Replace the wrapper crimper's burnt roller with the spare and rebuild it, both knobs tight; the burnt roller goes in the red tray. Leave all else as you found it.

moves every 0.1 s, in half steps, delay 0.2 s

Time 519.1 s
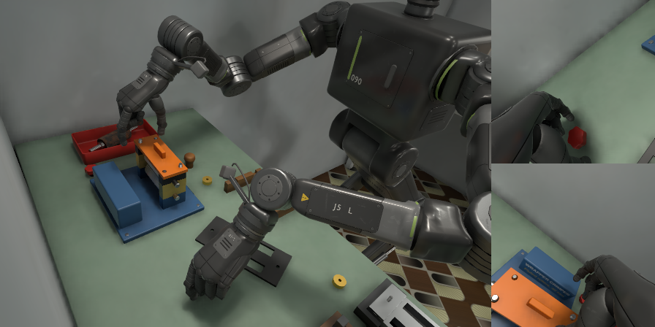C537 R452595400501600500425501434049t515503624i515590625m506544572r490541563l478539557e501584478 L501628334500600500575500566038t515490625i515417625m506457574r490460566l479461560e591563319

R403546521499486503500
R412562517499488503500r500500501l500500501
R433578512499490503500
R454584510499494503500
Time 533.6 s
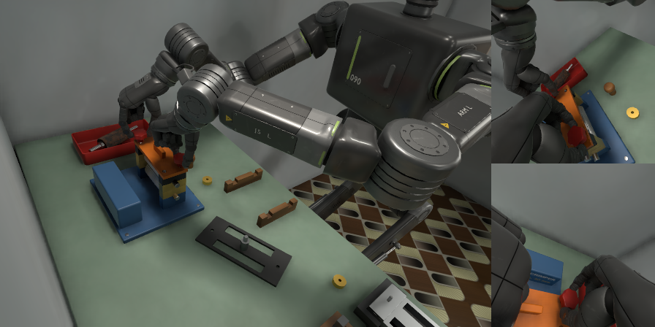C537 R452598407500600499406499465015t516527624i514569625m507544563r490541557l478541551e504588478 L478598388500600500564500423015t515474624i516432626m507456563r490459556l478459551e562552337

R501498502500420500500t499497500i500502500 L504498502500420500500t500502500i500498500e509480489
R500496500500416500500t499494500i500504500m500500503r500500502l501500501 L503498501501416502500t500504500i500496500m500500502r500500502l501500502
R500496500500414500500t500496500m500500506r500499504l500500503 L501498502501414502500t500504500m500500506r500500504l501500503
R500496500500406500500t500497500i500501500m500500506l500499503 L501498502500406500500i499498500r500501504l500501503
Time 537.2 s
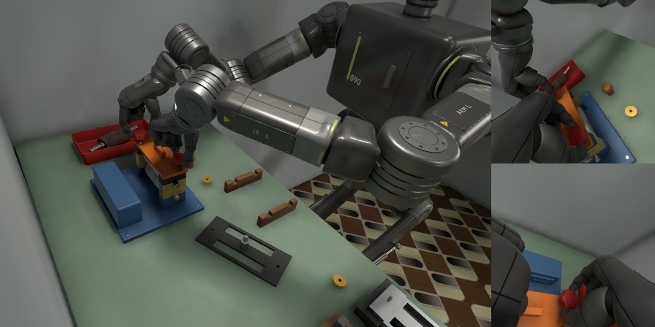C537 R451598407500600499404499471013t515527624i515567626m506544563r490542557l478541551e503587479 L478598389500600500558500419014t516473624i515433626m506455563r490458556l478459551e561551337

R503498501500474500500t500499500i500501500m500500501 L502498499500474500500t500501500i500499500e508484490
R503498501500450500500t500499500i501501500 L502498499500450500500t500501500i500499500r500501500
R503498501500430500500t500498500i501502500 L503498498500430500500t500502500i499498500
R503498501500420500500t499498500i500502500 L503498501500422500500i500498500e511476488
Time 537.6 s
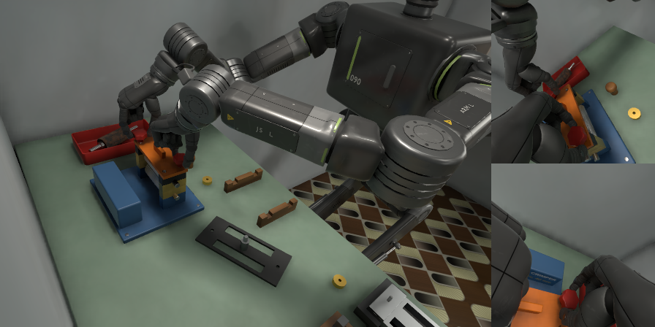C537 R452598407500600500408500460016t516526624i515569626m506544564r490542557l478542551e503587480 L478598388500600500568500426016t516475624i515432626m506456563r491458556l478459551e562550336

R500496500498418501500t500494500i500505500m500499502r500499502l501499502 L503496501500420500500t500505500i500494499m500500503r500501502l500501501
R500496500498420501500t500496500i500504499m500499506r500499504l501499503 L502496503500418500500t499504500i500496499m500500506r500501504l501503503
R501498502499412498500t500497500i500502499m500499507r500499503l501498505 L502498503500410500500i500498500m500500506r500501507l500502505
R503496501499400498500i500499500m500500506r500499506l500499503 L501498502501400502500m500500506
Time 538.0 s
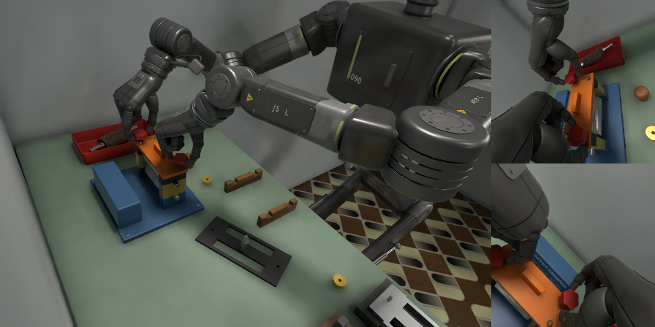C537 R452598407499600500443500418021t515522624i515573626m506544565r490541558l478541553e501584487 L478598388501600499596499472021t516478624i515427625m506456565r491460557l478459552e564544334

R502494499497392499500m500500504l500500503 L500498500499392503500m500500505l500500503e454496553
R502496499498386501500i500499500m500501503r500500504l500500502 L502498499498386501500m500500504r499500502
R502498499498392501500r500500502 L503496501500392500500r499500502l501500502
R503494498498410501500l500500502 L504496502500410500500e455502575
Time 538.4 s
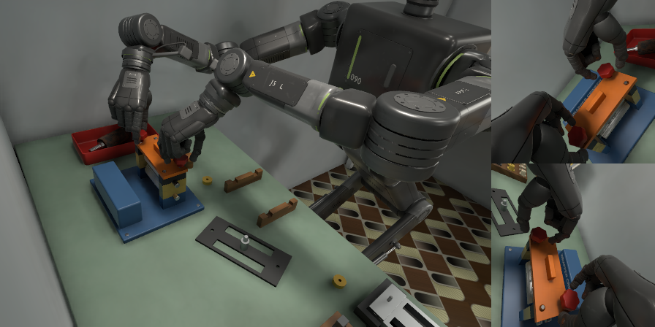C537 R452598407500600500510500400023t515521624i515574626m506543573r490540564l478540557e497577485 L478599388500600500591500540024t515480624i515426626m506457572r491460564l479461557e558543340

R504496499500426500500r500500501 L504498502499424498500r500499502l500500502
R503496501501436502500l501500501 L504498499499434498500
R503498501501458502500 L504498499499456498500
R503496501501482502500 L504498499
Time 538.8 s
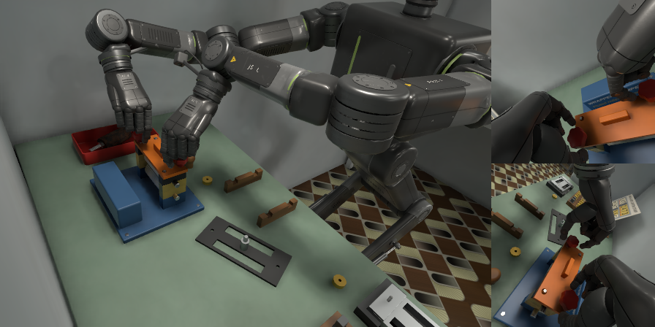C537 R451598407500600499565499424023t515521624i515573625m506544574r490540566l478540559e493563470 L478598388500600500551500586024t515480624i515426626m506457574r490460566l479461559e549543354

R504498502
L503498501500500500500
hold
R504498499500506500500t500505500i500495500 L503498501500506500500t500495500i500507499
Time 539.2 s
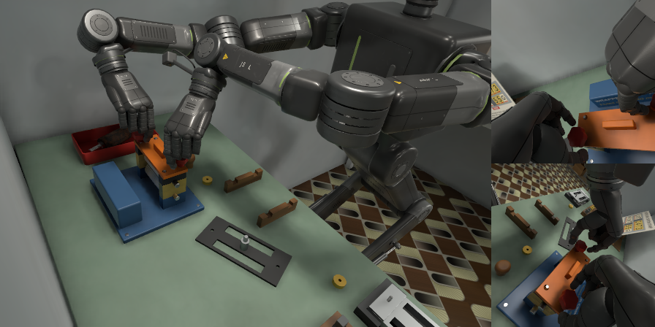C537 R451598407500600500575500434023t515521624i515573625m506544574r490540566l479540559e494555462 L478598388500600499539500592024t515480624i515426626m506457574r490459566l478461559e547544359

R504498499500516500500t500511500i500490500 L503498501500516500500t500490500i501512500
R503498501500534500500t500512500i500488500 L503498498500534500500t500489500i501513500
R503498501500560500500t500503500i500493500 L502498499500560500500i500503500e525490449
R503498501500580500500t501506498i501493498m500500499r500500499 L502498499500580500500t500494498i501508497r500500499
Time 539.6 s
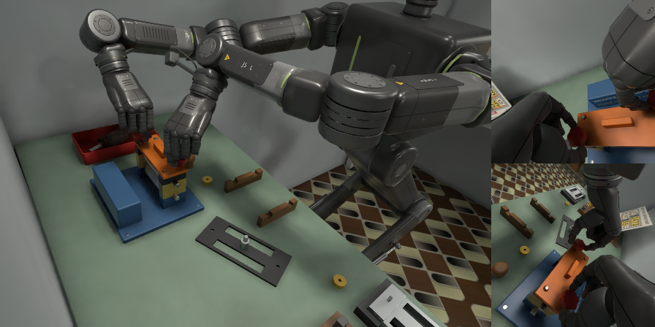C537 R451598407500600500570500428016t515526625i515568626m506544574r490540566l479540559e494558464 L478598389500600499546500589016t515475625i515432626m506457574r490459566l478461559e548544358

R503500501500596500500t502515495i502485495m500500497r500500497l500500497 L503500498502596499500t500486495i502515494m500500497r500500497l501499498
R503500501500608500500t503521493i503480492 L503500498502606499500t501480493i504522492e552498423
R503498501498612501500m500500497r500500497 L503498498503610501500m500500497r500500497l501499497
R503498501498610501500t503522493i503477492m500500497r500500497l501500498e524552539 L504498499503612501500t500479494m500500497r500500497e546496444
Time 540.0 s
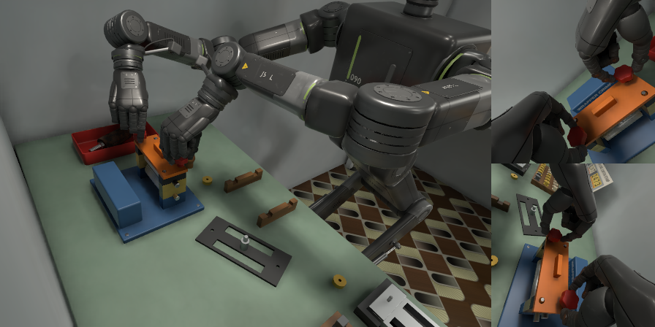C537 R451598407500600501519501402014t514527624i515567626m506544572r490540564l479540558e495572479 L478599388501600499587500549014t516474624i515434625m506456572r490459565l479461558e554543346

R503498501497602499500i503477493m500500497r500500497l501501498 L504498499501604502500m500500497l500500498
R503496501497590499500m500500497r500500497l501501498 L503496501501590502500i502522493m500500497r500500497l500500498e520502479
R503496501500582500500t504521494m500500497r500500497l500500498 L502498499503580501500
R503498501500580500500 L502498499502578499500m500500497r500500497l500499498
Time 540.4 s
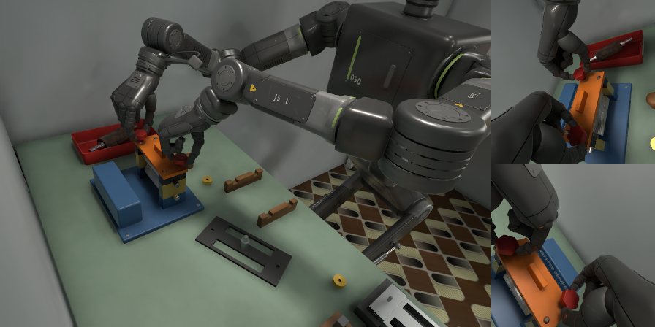C537 R452598407500600499447499415013t514528624i515567625m507544568r490540561l479540555e499583488 L478599388500600499597500477013t516473624i516433625m507456569r490459561l479460555e563542335

R503498501500578500500m500500497r500501498l500500498 L503498498500578500500
R502498499500576500500 L502498499500576500500m500500497r500499497l500499498
R502496499502552499500 L502498499503552501500
Rt502521493m500501498r499501499l500501499 L502498499503524501500
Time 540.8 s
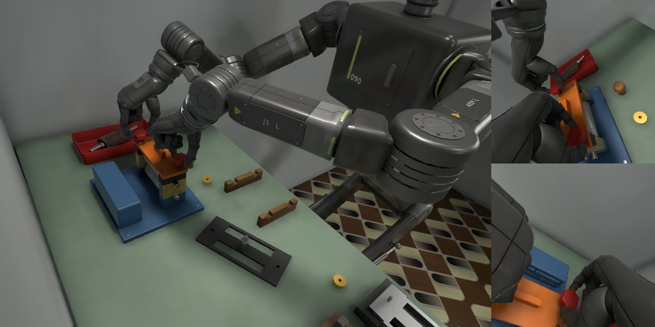C537 R452598407500600499410499456013t515528624i515568626m507544565r491540558l479540553e502586484 L478599388500600499571499429013t516473624i515433625m507456565r490459559l478459553e563546335

Lm500499498r500499499l500499499
hold
Rr500501499l500501499
R503498501500496500500t501512497i502487497 L502498499499496498500t499489497i502513497
R503498501500488500500t500501500i500499500r500500501l500499500 L502498499499488498500t500499500i500501500m500501501
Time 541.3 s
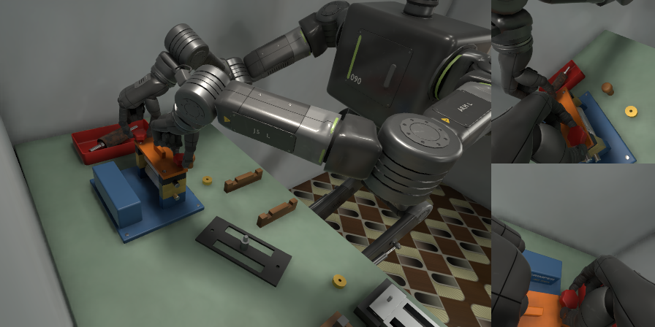C537 R451598407500600499404500471014t515527624i515567626m507545563r490541557l478541552e502586479 L478598388499600500558500418014t517473624i515433625m507455563r490458557l478458551e561550337

R503498501500470500500t500499500i500501500r500499501l500499501 L502498499500470500500t500501500i500499500
R503498501500446500500t500498500i500501500 L503498498500446500500t500501500i500499500
R503498501500428500500t499498500i500501500 L503498498500428500500t500502500i500498500
R501498502500422500500t499498500i500502500 L504498502500422500500t500503500i500498500e509480489
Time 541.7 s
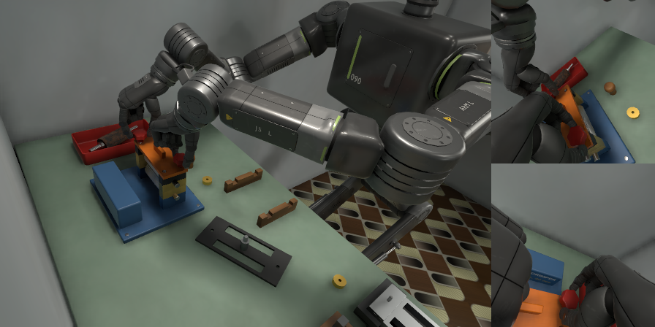C537 R452598407500600500408500462016t516526625i515569626m507545563r490541557l478541551e502586481 L478598388500600500566500424016t516475624i515432626m507456563r490458556l478458551e562549336

R501496502498418501500t500495500i501504500m500499504r500500502l501500502 L502496503501418502500t500504500i500496499m500500504r500501502l500501501
R501496502498416501500t500496500i501504499m500499506l500500503 L501496502501416502500t499503500m500500506r500502506l501502505
R501496502498410501500i500502499m500500506r500499506l500499504 L501496502498410501500i500498500m500499507l500501503
R502498499500400500500m500500506l500499502 L501498502500398500500m500500506l501502505
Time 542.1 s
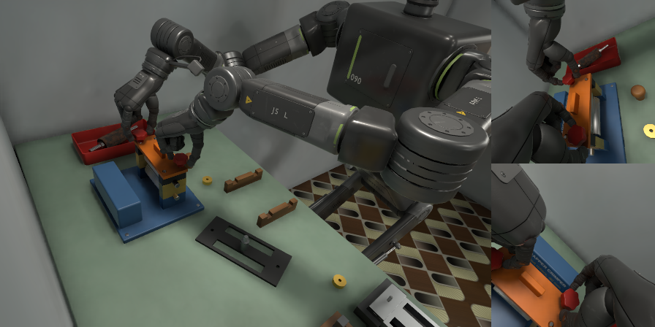C537 R452598407500600500440500420020t515523624i515572626m507545563r490541558l478541552e500584488 L478599388501600500595499468020t516478624i515429626m507456564r490458557l478458551e564544334

R500498500500392500500i500499500m500500505r500500503l500500502 L501498502500390500500m500500505r500500502l500501504e450496561
R502496499500386500500m500499504r500500502l500500502 L500498500500386500500m499500502r500500502
R502494499497396499500r500500502 L502496499498396501500m499500502r500500502l500500502
R504496499498416501500m500500501r500500502 L504498502498414501500r500500502e458504570
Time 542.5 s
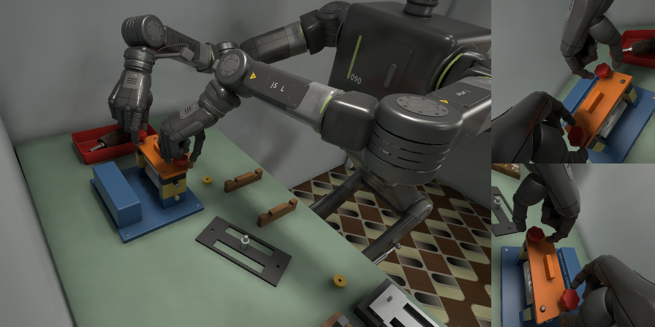C537 R451599407500600501504501400023t515521624i515574625m507544572r490540563l478540556e496576484 L478599388500600501593500535023t515479624i515426626m507456572r490460563l479461557e558543341

R504498499500428500500l501500501 L506498501499426498500m500500501r500500502
R503498501501440502500r500500501 L506498501499438498500i500501500
R504494499501464502500 L504498499499464498500
R504496502501486502500l500499501 L504500499500486500500
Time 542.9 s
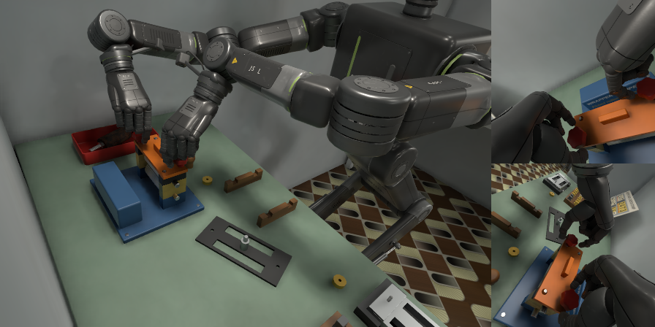C537 R451599407500600500563500422023t515521624i515573625m507544574r490540565l478540558e493562469 L478598388499600500553500584023t515479624i515426626m506457574r490460565l478461559e549544355

L503498501500498500500
R503498501
hold
Rt500501500 Li500501500
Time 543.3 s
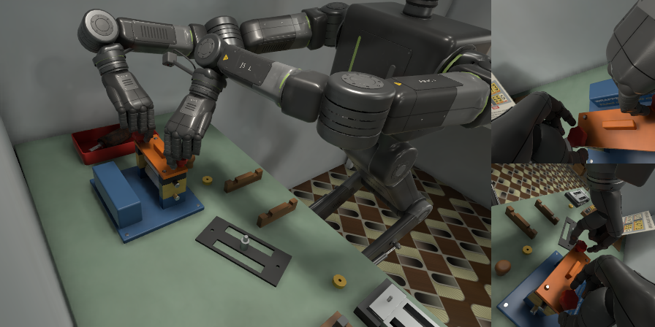C537 R451598407500600500575500434023t515521624i515573625m507544574r490540566l478539559e494556463 L478599388500600500539500592023t515479624i515427626m506457574r490460566l478461559e547545359

R504498499500506500500t500506500i500495500 L502498499500508500500t500494500i500507500
R504498499500518500500t500512500i500489500 L502498499500518500500t500489500i501513500
R504498502500540500500t500512500i500489500 L503498498500540500500t500489500i501513500
R503498501500566500500t500501500i500493500 L504498499500566500500t500499499i500502499e527488445
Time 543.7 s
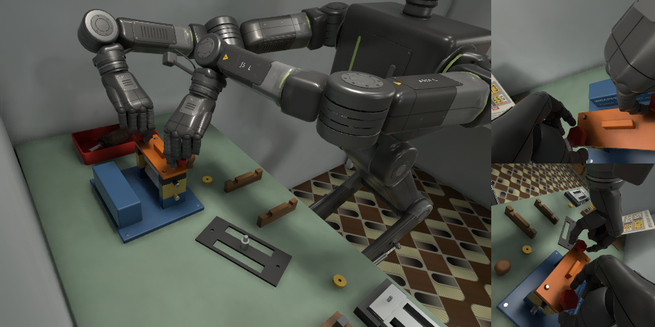C537 R451598407500600500574500432021t515522624i515572625m507544574r490540566l478539559e494556463 L478599388500600499541500591021t515478624i515428626m506457574r490460566l478461559e547545359

R503498501500584500500t502508497i501492497m500500499r500500499 L503498498500584500500t500491497i501510496m500500498r500500498l500500499
R503500501500598500500t503516494i502484494m500500497r500500497l501500497 L503500498502598499500t500483494i503518493m500500497r500500497l501500497
R503500501498610501500t503522493i503480493 L503498498502608499500t500479494i503521493m500500497e553500422
R503498501498612501500m500500497r500500497 L504496499502610499500t500478494i503521493m500500497r500500497
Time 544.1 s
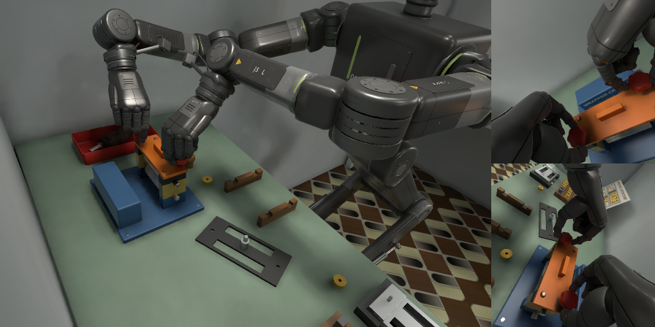C537 R451598407500600500541500409015t514526625i515568626m507544574r490540566l478539559e494569476 L478599388500600499573500568016t516475624i515433626m506456574r490460565l478461559e552543349

R503496501497610499500t503521494i503479494m500500497r500500497l501501498 L504498499501610502500m500500497r500500497l501500498e543494449
R503496501499598498500i503479493m500500497l501501498 L503498498501600502500m500500497l500500498
R503496501500588500500m500500497r500500497l500501498 L503496498501588502500t499480494m500500497r500500497l500500498
R502498499500582500500 L503498498503582501500i504522493m500500497l500500498
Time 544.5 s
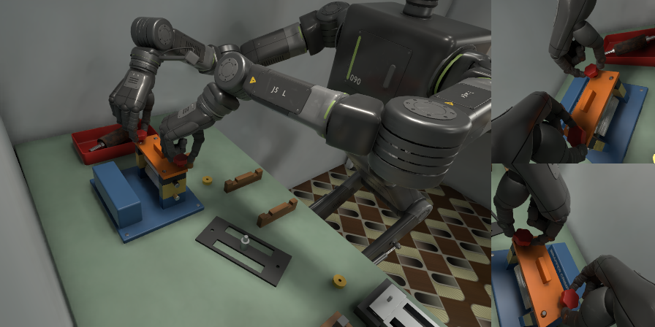C537 R451598407500600500467500406013t514528624i515568625m507544570r490540562l479539556e498580489 L478599389501600499600499499014t517474624i515433625m506456570r490460562l479461556e562542336

R502496499500582500500m500500497r500501497l500500498 L503498498503582501500m500500497r500499497l500499498
R503496501500582500500 L502498499502582499500
R503496501500572500500m500500497r500501498l500501498 L502496499500572500500m500500497l500499498
R503496501501542502500 L502496499503544501500m500499498r499499499
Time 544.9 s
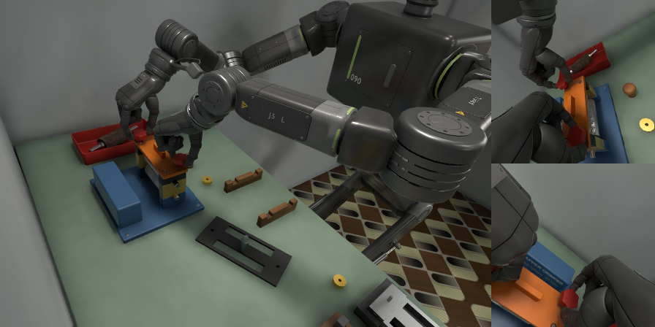C537 R451598407500600500419500441013t515527624i515568625m507544566r490540559l479540554e500584486 L478599388500600499582500442014t516473624i515433626m506456566r491460559l479460553e564546334

R503496501501516502500m500501498r499501499
hold
Lm500499499r500499499l500499499
Rt502519494i503481494r500501499l500500499 Lt499482495i502520494l500499500
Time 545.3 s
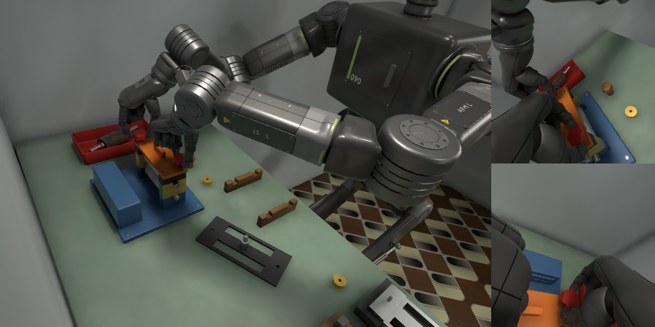C537 R452598407500600500404499471013t515528624i515568625m507544563r490541557l478541552e502585481 L478599388500600500558500418014t516473624i516433626m506455563r490459557l479459551e561550337

R503496501500494500500t501509498i501491498 L502498499498494501500t500492498i501509498
R503496501500484500500t500499500i500501500r500499500l500500501 L502498499498484501500t500501500i501500500m500501501r500501501l500501501
R503498501500464500500r500499501l500500501 L502498499500462500500i501499500
R502498499500440500500t499498500i500501500 L502498499500440500500t500501500i500498500
R500498500500426500500t499498500i500501500 L503498501500426500500t501502500i500498500
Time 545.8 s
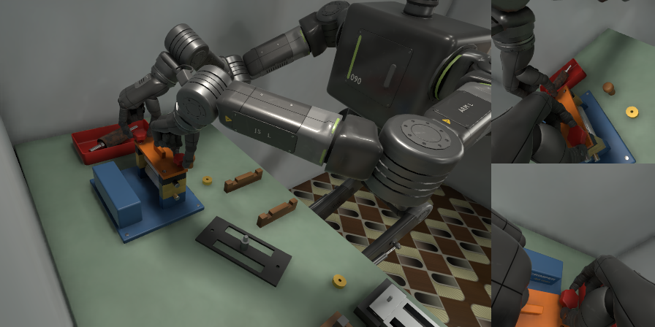C537 R452598407500600500406500466015t515527624i515569625m507545563r490542556l478541551e501585482 L478599388500600500562500421016t516474624i516432626m506455563r490458556l478459551e562550337

R501498502500420500500t499496500i500503500 L504496502500420500500t501504500i500497500e504478492
R501496502498418501500t500496500i500503500 L503496501500418500500t500504500i500496500m500501505r500500502l500500502
R503496501498414501500t500496500i500501500m500499503r500500502l500500501 L503498501500414500500t499503500i499498500m500500506r500501506l501501503
R501496502499406498500t501498500m500499506l500500503 L501496502500406500500m500500506
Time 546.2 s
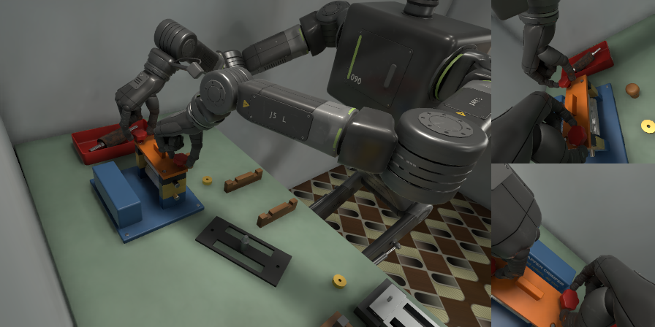C537 R452599407500600500432500427019t514524624i515571625m507545563r490541557l478541552e500583488 L478599388500600500591500458019t517477624i516429626m506456564r490459557l478460552e564545334

R503498501499396498500i501500500r500499506l501498505 L501498502500396500500m500500506r500500503l501501505
R502498499500390500500m499500506l501499503 L500498500498390501500t499500500r500500502e449496564
R502498499498390501500i500501500m499500506r500500502 L500498500498388501500m500500502r500500502
R502496499498402501500r500500502l500500502 L503496501498402501500m500500502r500500502l500500502
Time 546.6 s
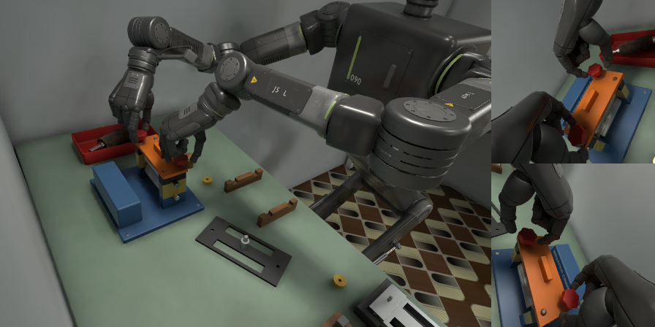C537 R452598407500600500491500400022t515521624i515572625m507544568r490541560l478541555e496577487 L478598388501600500597499523023t516480624i515427626m506456571r490460563l479461556e559543339

R504496499498420501500r500500502 L506498501500420500500r500500502e462504568
R504496499501432502500 L506500501499430498500
R504496499501446502500m500500501r500500502l501500501 L506498501499444498500
R504496499501470502500 L504498502499470498500
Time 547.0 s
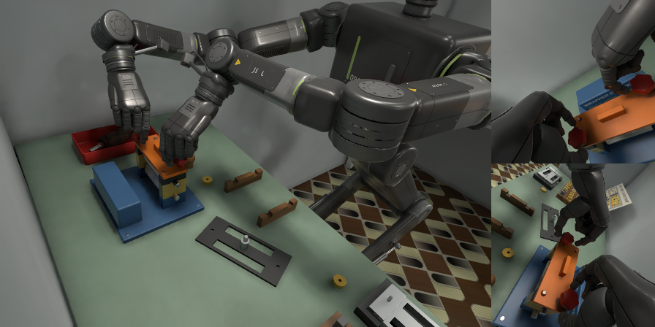C537 R451599407500600499556499417023t515521624i515574625m506544573r490540564l478540558e493564473 L478598388499600500561500579023t515480624i515427626m506457574r490460565l479461559e550544352

hold
Rl500499501 L503498501
L503498498500500500500
R503498501500502500500t500502500i500498500 L503498498t500498500i500504499
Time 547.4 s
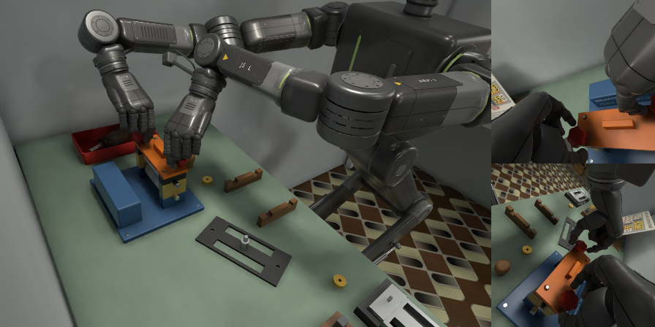C537 R451598407500600499575500434023t515521624i515574625m506543574r490540566l479540559e494555463 L478599388500600500539500592023t515480624i515427626m506457574r490460566l479461559e547545359

R503498501500510500500t500508500i500492500 L502498499500510500500t500492500i500510499
R503498501500522500500t500512500i500488500 L503498501500524500500t500488500i500513500
R503498501500548500500t500511500i501488500 L502498499501548502500t500489500i501511500
R504498499500572500500t500502499i500496499 L502498499501572502500t500495498i501505498m500500499e530490438
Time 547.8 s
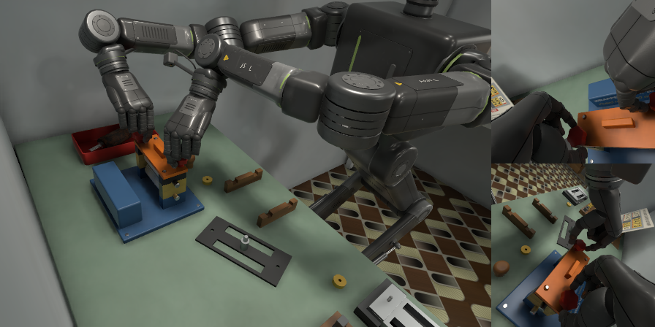C537 R451598407500600500572500430017t515525624i515570626m506543574r490540566l479539560e494556464 L478599388500600499543500590016t515476624i515432625m506457574r490460566l479461559e547545359

R503500501500590500500t502510496i502489496m500500498r500501498l500501498 L503500498500590500500t501487496i503513495m500500497r500500498l500500498
R503500501500600500500t503518494i503481493m500500497r500500497l501500497 L504500499502600499500t501479493i503520492r500500497l501500497
R503498501499608498500t504521493i503479493l501501497 L503498501502608499500m500500497e551498429
R503498501497612499500t503521494m500500497r500500497l501501498 L503498501500610500500t501478493i503521493m500500497r500500497l501499497
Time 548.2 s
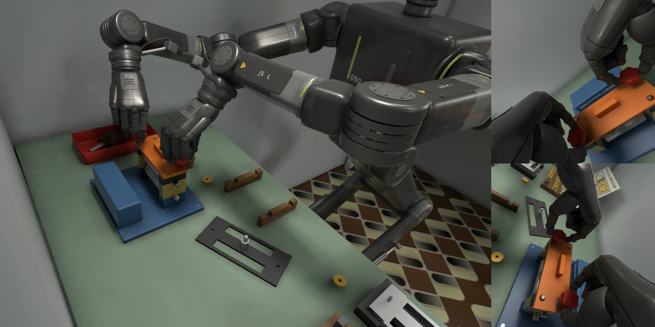C537 R451599407500600501527501404014t514527624i515568626m506544573r490540565l478539558e494570478 L478599388500600499583500556014t516474624i516433625m506456573r490460565l479461558e553543348

R503496501498608501500i503479493m500500497r500500497l501500498 L504498499501608502500m500500497r500500497e540494453
R503496501498596501500m500500497l500500498 L503498498503596501500m500500497l500500498
R503496501500584500500t504520494m500500497r500500497l500500498 L503496498503584501500m500500497r500500497l500500498
R504496499500582500500 L502498499502580499500
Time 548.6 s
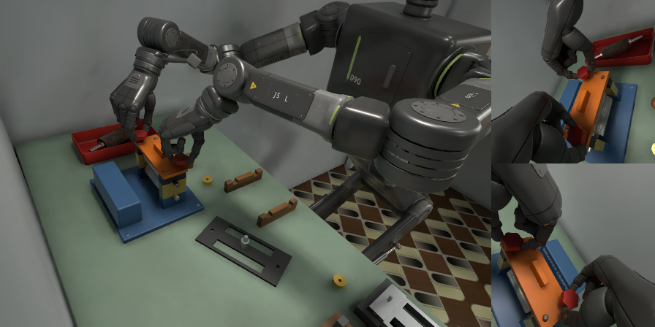C537 R451599407500600500454500411013t514527624i516567625m506544569r490540561l479540555e498580490 L478599388500600499599500484013t516473624i515433625m507456569r490460561l479460555e562543335

R503498498500582500500m500500497r500501497l500501498 L502498499500580500500t500480494m500500497r500499497l500499498
R504498499500582500500 L502496499500582500500
R504496499500564500500m500500497r500501498l500501498 L503496501503566501500m500500497l500499498
R502496499500534500500 L503498501503536501500m500499498r499499499
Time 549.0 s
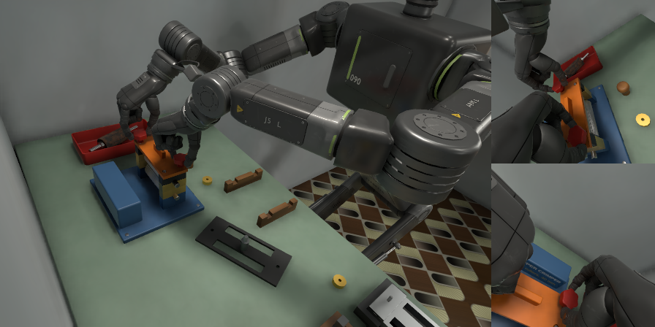C537 R451599407500600499413499451013t515527624i517567625m506544566r490541558l479541553e500583487 L478599388500600499575499434013t516473624i515433625m507456566r490460558l479460553e563546334

hold
Rm500501499r499501499l500501499
Lt499480494i503522493r500498499l500499499
hold
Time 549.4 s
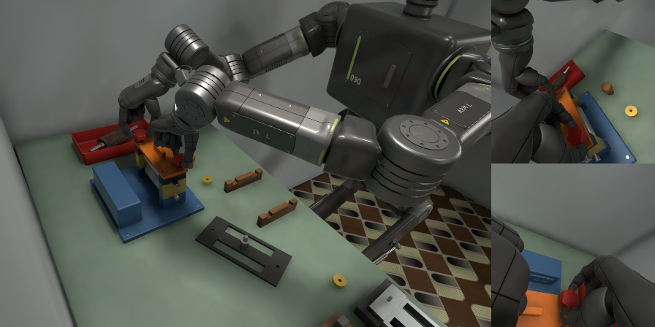C537 R451599407500600499404499471013t515527624i517567625m506544564r490541557l478541552e501584482 L478599389499600500558500418014t516473624i515433625m507455563r490459557l478459551e561550337

Rt504521494r500501499
hold
R501496497
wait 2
Rt505522493i501480493
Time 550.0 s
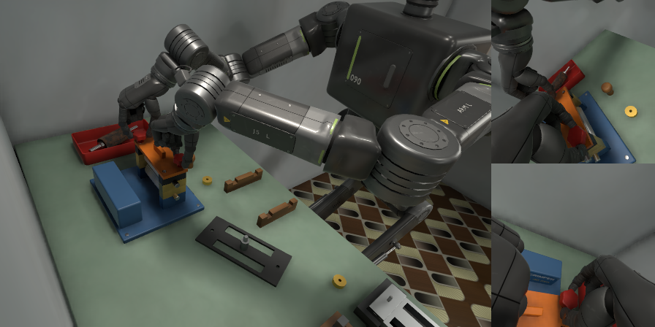C537 R451599407500600499404500471014t515527624i517567625m506545563r490543556l478542551e501584482 L478599389500600500558500419014t515474624i515433625m507455563r490457556l478458550e561550337

hold
R502496499501498502500t504516496i501485496 L502496499500498500500t500484496i503517495
R502496499501492502500t501506499i502495499 L502496499500492500500t500495499i501506499
R502496499500480500500t499500500i502501500 L503498498500480500500t500501500i500499500
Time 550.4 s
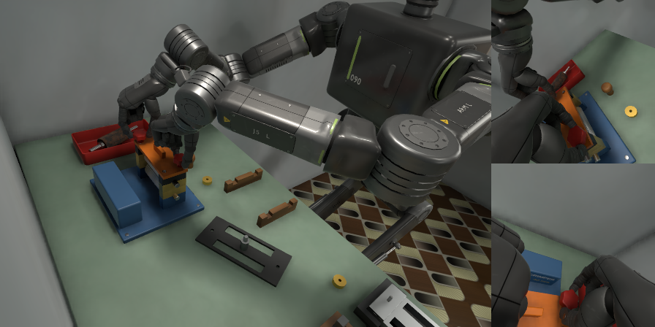C537 R451599407500600499404500471014t516527624i515567625m506545563r490543556l478542551e501584482 L478599389500600500558500419014t515474624i515434625m507455563r490457556l478458550e561550337

R502498499500456500500t499499500i502501500 L503498498500456500500t500501500i500499500
R503498501500434500500t499499500i501502500 L503498498500434500500t501502500i500498500
R502498503500422500500t499498499i500502500 L502498499500422500500t501502500i500499500e511476485
R501498502500418500500t499495499i500504500m500500502r500499501l500499501 L503498501500420500500t500504500i500496500m500500502r500501501l500501501
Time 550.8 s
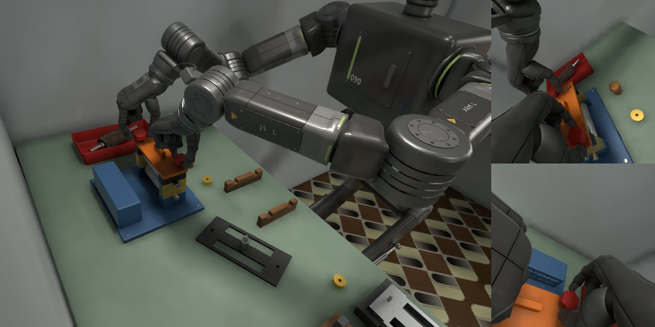C537 R451598407500600500413500451017t516524625i517568625m506545563r490543556l478542551e500583484 L478599388500600500574500433017t515475624i515431626m507455563r490457556l478458550e563549335

R501498502498418501500t499496500i499504500m500499506r500497503l501498504 L501496502500418500500m500501506r500501502l501503503
R501498502498414501500i499502500m500500506r500498506l500499503 L501496502500414500500m500502507r500502506l500501504
R501496502500404500500i499501500m500500506l501498505 L502498503500402500500m500501507r500501504l501502504
R500496500500394500500m500500505r500500503l500499503 L501498502498394501500m500500505r500503504l501501505
